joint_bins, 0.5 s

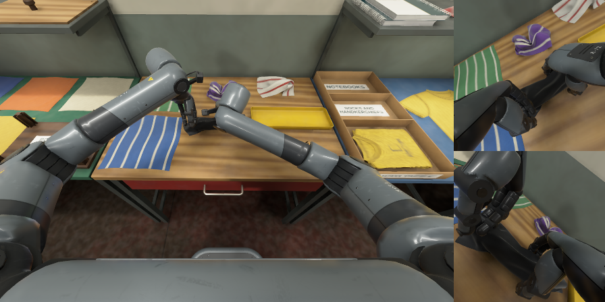R joints 46 25 -54 94 23 -75 55, 620 18 799, 0 3 -100, 98 19 0, 57, tips 17 10 124, 27 83 125, 6 83 125, -16 84 121. L joints 48 46 -43 102 62 -92 61, 574 126 844, -45 -15 -88, -89 -6 46, 3, tips 17 -37 123, 24 -57 124, 6 -57 124, -14 -57 121. Torso joints 560. Base. Head 0 55. Camera 122 0 1304, 57 0 -82, 0 -100 0

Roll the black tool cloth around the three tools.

131 128 132 132 132 121 126 177 128 123 128 129 132 128 128 133 128 128 132 128 130 128 128 126 130 126 126 9 128 128 128 128 128 128 128 128 128 128 128 128 128 128 128 128 128 128
